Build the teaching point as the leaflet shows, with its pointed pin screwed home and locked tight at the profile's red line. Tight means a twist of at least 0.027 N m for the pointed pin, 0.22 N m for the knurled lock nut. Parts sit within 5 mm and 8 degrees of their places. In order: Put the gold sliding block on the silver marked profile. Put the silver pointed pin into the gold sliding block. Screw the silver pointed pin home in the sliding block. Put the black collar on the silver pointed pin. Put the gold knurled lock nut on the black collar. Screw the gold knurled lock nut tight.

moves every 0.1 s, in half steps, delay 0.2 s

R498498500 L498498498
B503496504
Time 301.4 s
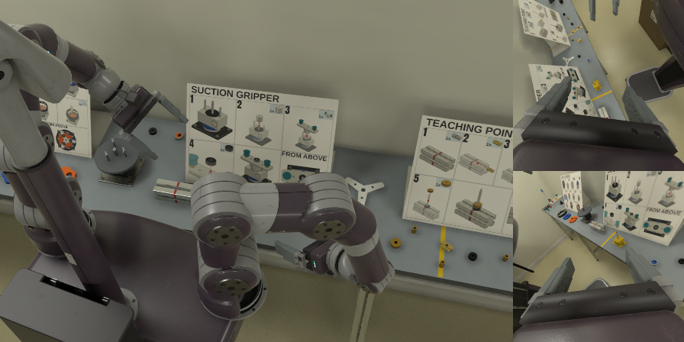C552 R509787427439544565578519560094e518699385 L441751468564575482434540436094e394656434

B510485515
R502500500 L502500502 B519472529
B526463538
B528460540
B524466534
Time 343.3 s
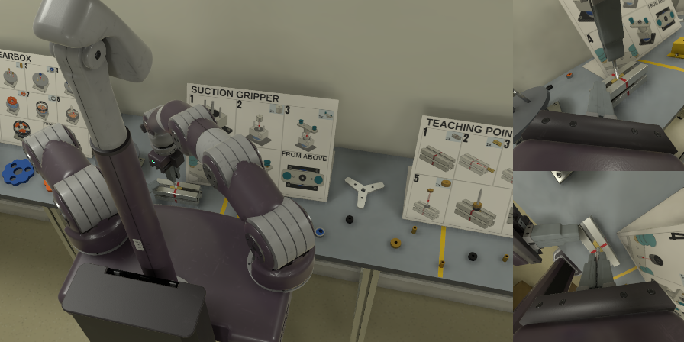C552 R428831504500600500565500576006e458732458 L414840505568521570556546432000e368761473

R502506502500502500500
hold
R502506500500500500510
hold
hold
hold
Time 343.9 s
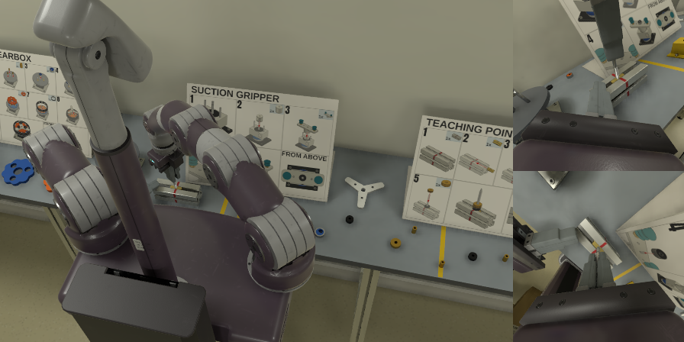C552 R428832504500600500569500572016e458733458 L414840505568521570556546432000e368761473

R502500502500492500500
R500500502500454500500
R500500502500412500500
R500500500500390500500
R500500500500388500500
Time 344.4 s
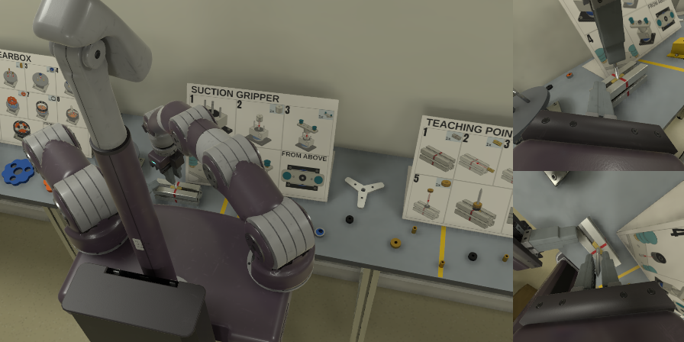C552 R428832504500600500559500581016e458733458 L414840505568521570557546432000e368761473

R500500502500386500500
R500498502498384500500
R500500502498386500500
R500500500500386500500
R502500500500388500500
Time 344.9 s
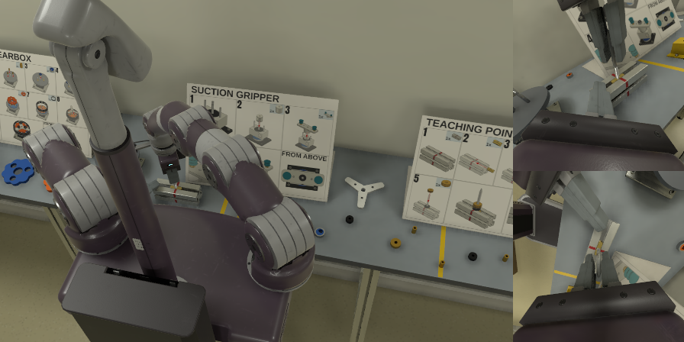C552 R428832504500600500462500592016e458733458 L414840505568521570556546432000e368761473

R502498500500386500500
R502500500498386500500
R500500500498386500500
R500500500500386500500
R502500500500388500500
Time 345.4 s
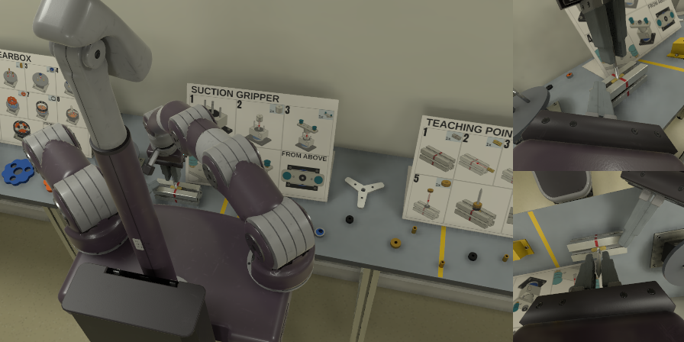C552 R428832504500600500400500503016e458733459 L414840505568521570556546432000e368761473

R502500500500386500500
R502500502500384500500
R500498502500386500500
R500500500500386498500
R500500500500388498500
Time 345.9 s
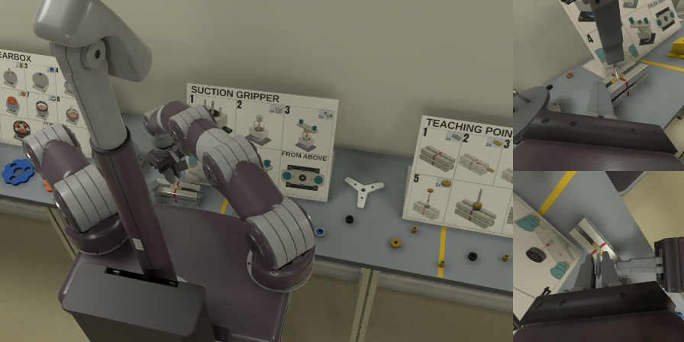C552 R428832504499600500438500422016e458733459 L414840505568521570556546432000e368761473

R502500500500386500500
R502498500498384500500
R502498500500386500500
R500500502500386500500
R500500500500384500500
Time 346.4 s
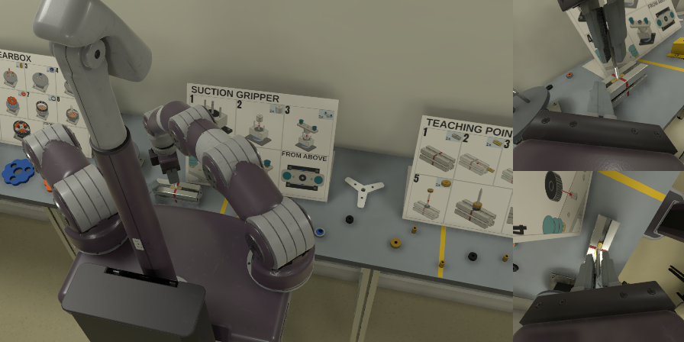C552 R428832504500600500536500407016e458733459 L414840505568521570556546432000e368761473

R502500500500386500500
R502500500500386500500
R502500502498386500500
R500498502498394500500
R500500500500432500500
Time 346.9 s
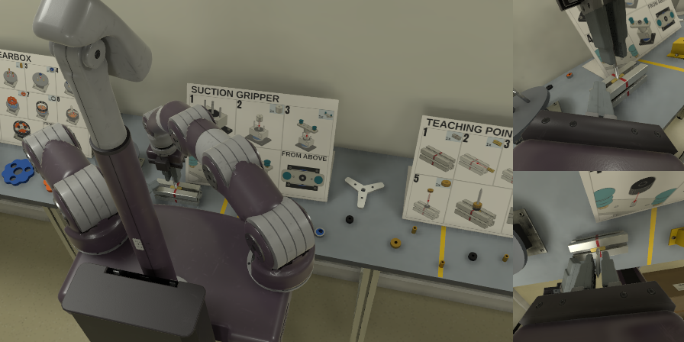C552 R428832504500600500599500484016e458733459 L414840505568521570556546432000e368761473

R502500500500474500500
R502500500
R502500502500500500484
R502500500
hold
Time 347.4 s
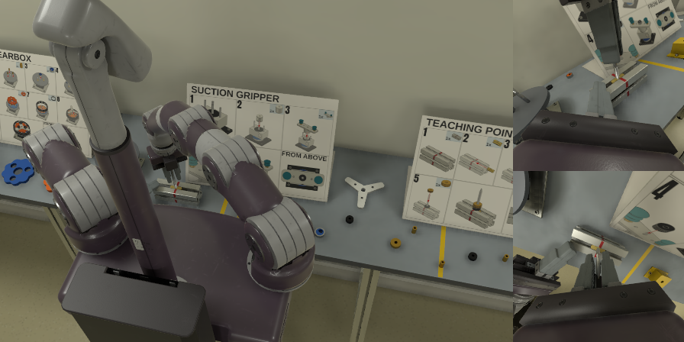C552 R428832504501600500594500535016e458733459 L414840505568521570556546432000e368761473

hold
hold
hold
R500500500500546502500
R500500500500594502500
R502500500500614500500
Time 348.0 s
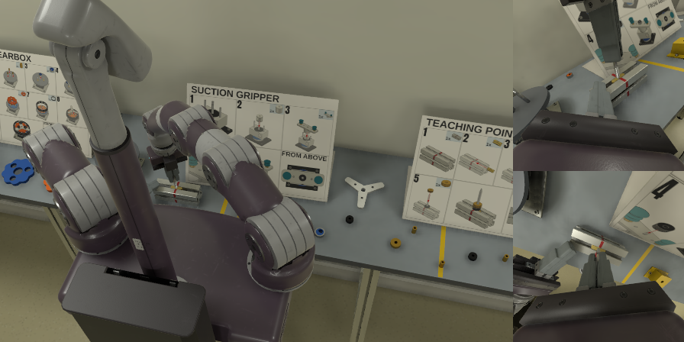C552 R428832504501600500594499535006e458733459 L414840505568521570556546432000e368761473

R502500500500612500500
R502500500500614500500
R502500500500614500500
R500500502500614498500
R500500502500614498500
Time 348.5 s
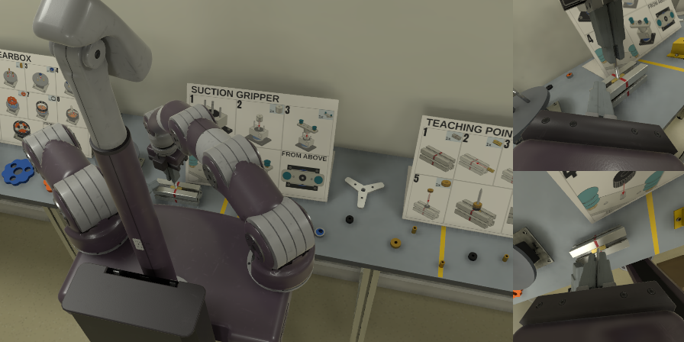C552 R428832504500600500583500444006e458733459 L414840505568521570556546432000e368761473

R502500500500612500500
R502500500500614500500
R502500500500614500500
R500500500500614500500
R502500500502612500500
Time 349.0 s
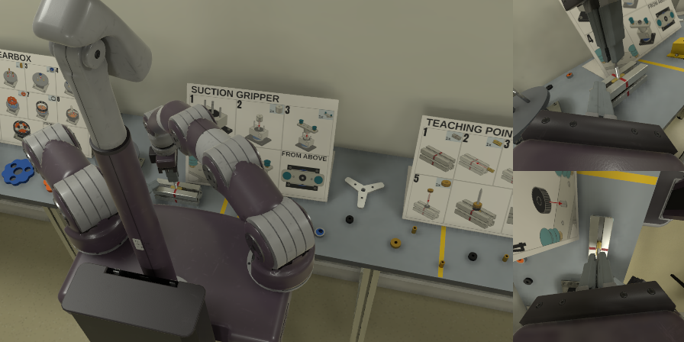C552 R428832504500600500494500400006e458733459 L414840505568521570556546432000e368761473

R502500502502614500500
R502500502500616500500
R502500502500614502500
R500500500500614502500
R500500500500614500500e501506496
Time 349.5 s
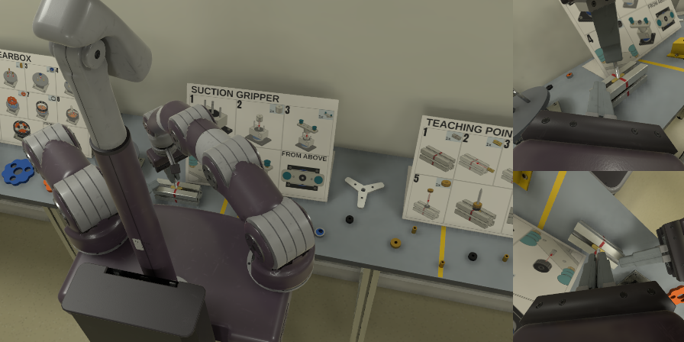C552 R428832504500600500411500455006e458733459 L414840505568521570556546432000e368761473

R500500500500614500500
R502500502502614500500
R502500502502612500500
R502500500500614500500
R502500500500616500500
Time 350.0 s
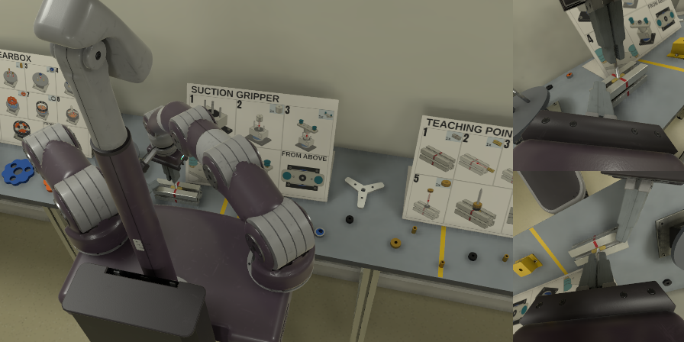C552 R428832504500600500416500554006e458733458 L414840505568521570557546432000e368761473

R502500500502612500500
R502500500502614500500
R500500500500614500500
R500500502500614500500
R502500502502606500500
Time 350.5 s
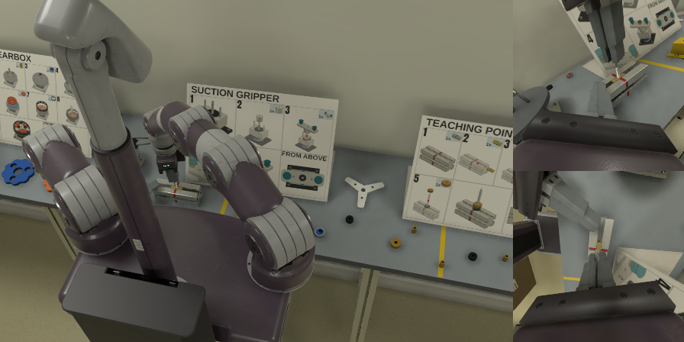C552 R428833504500600500504500600006e458733458 L414840505568521570557546432000e368761473

R502500500502568500500
R502500500500526500500
hold
R500500502500500500500
hold
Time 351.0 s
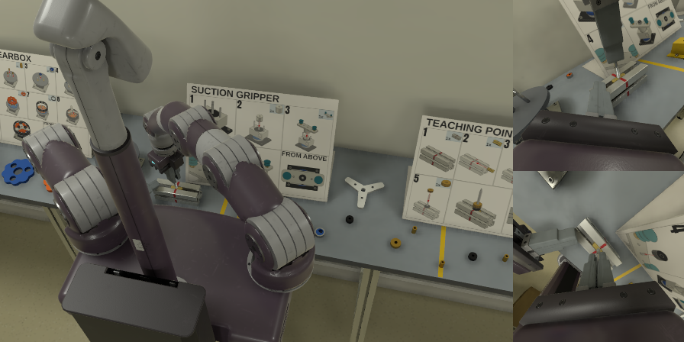C552 R428833504500600500569500573006e458733458 L414840505568521570557546432000e368761473

hold
R502500500500500500510
hold
hold
hold
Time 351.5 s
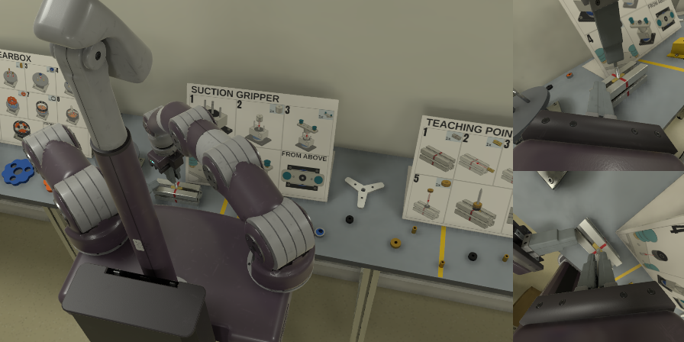C552 R428833504500600500569500573016e458734458 L414840505568521570557546432000e368761473

R500498500500492500500
R500498500500454500500
R502500502500412500500
R502500502500390500500
R502500500498386500500
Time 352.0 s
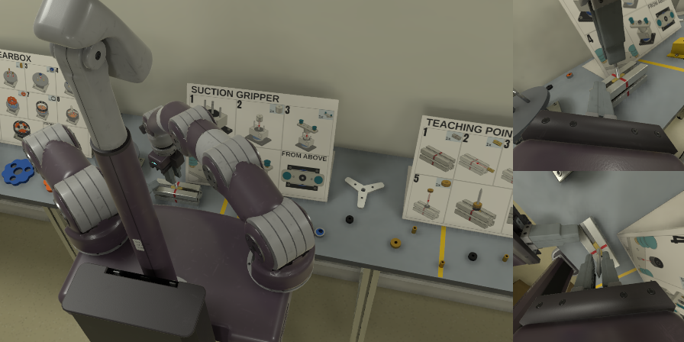C552 R428832504501600500551500586016e458733458 L414840505568521570557546432000e368761473

R500500500498384500500
R500500500498386500500
R500498500500384500500
R502498500500386500500
R502500502498386500500
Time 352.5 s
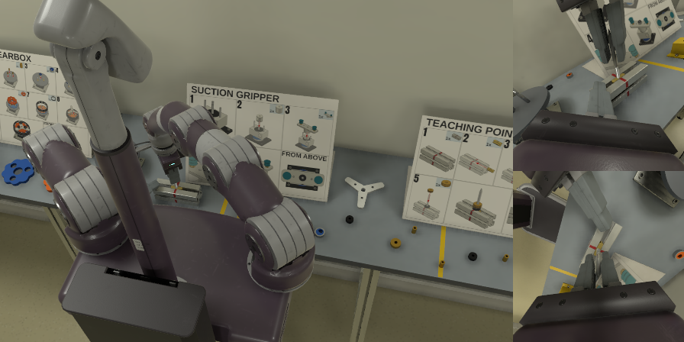C552 R428833504500600500452500588016e458733458 L414840505568521570557546432000e368761473

R502500502498386500500
R502500500500388500500
R500500500500386500500
R500500500498386500500
R502500500498386500500
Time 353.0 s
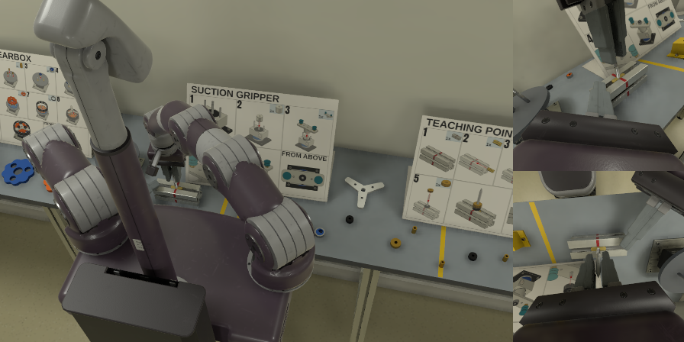C552 R428832504500600501400500503016e458733459 L414840505568521570557546432000e368761473

R502500500500388500500
R502500500500386500500
R500498500500384500500
R500498500500386500500
R500500500500386500500
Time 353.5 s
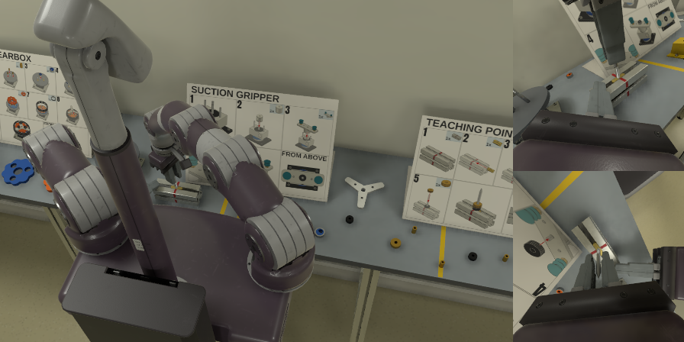C552 R428833504500600500447500415016e458733459 L414840505568521570557546432000e368761473

R502500500500386498500
R502500502500386498500
R502498502500386500500
R502500500500386500500
R500500500500386500500
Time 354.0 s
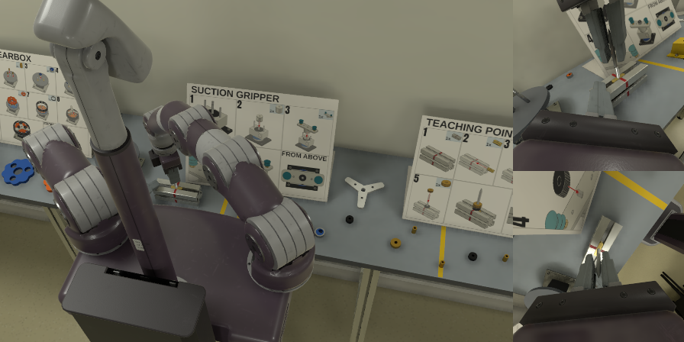C552 R428833504500600500555500417016e458733459 L414840505568521570557546432000e368761473

R500500500498386500500
R500498502498386500500
R502500500500384500500
R502500500500394500500
R502500500500434500500
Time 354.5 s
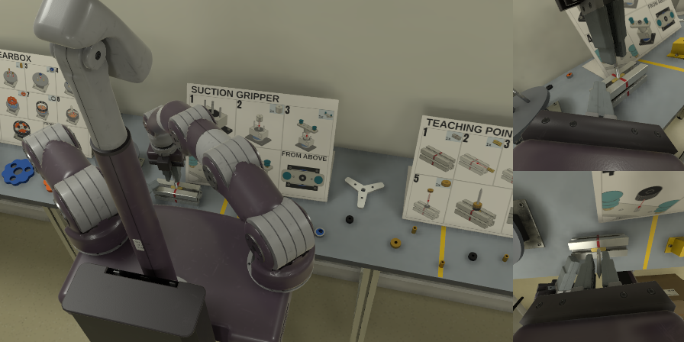C552 R428832504500600500600500496016e458733459 L414840505568521570557546432000e368761473

R502498502500474500500
hold
R500500500500500500484
R500500500
hold
